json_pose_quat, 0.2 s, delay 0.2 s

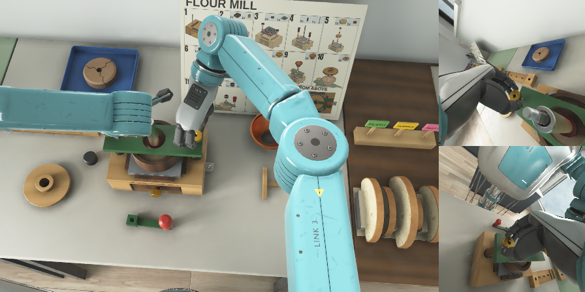R 478 -60 182, -4 5 -100, -86 50 6, 22, tips 15 27 124, 24 64 125, 6 64 125. L 478 120 181, 0 4 -100, -50 -87 -4, 22, tips 16 -28 125, 25 -65 126, 7 -65 125. Base. Camera 119 -123 918, 42 1 -91, 6 -100 2
{"right": {"position": [0.478, -0.060, 0.182], "rotation": [0.004, 0.500, -0.866, -0.031], "gripper": 0.022, "thumb": [0.015, 0.027, 0.124], "index": [0.024, 0.064, 0.125], "middle": [0.006, 0.064, 0.125]}, "left": {"position": [0.478, 0.120, 0.181], "rotation": [0.021, -0.966, 0.257, 0.008], "gripper": 0.022, "thumb": [0.016, -0.028, 0.125], "index": [0.025, -0.065, 0.126], "middle": [0.007, -0.065, 0.125]}, "base": [0.000, 0.000, 0.000]}

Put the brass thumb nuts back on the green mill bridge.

{"right": {"position": [0.478, -0.060, 0.177], "rotation": [0.003, 0.500, -0.866, -0.031], "gripper": 0.007, "thumb": [0.017, 0.041, 0.121], "index": [0.023, 0.055, 0.123], "middle": [0.006, 0.059, 0.123]}, "left": {"position": [0.478, 0.120, 0.177], "gripper": 0.007, "thumb": [0.017, -0.042, 0.121], "index": [0.023, -0.058, 0.123], "middle": [0.006, -0.059, 0.122]}}
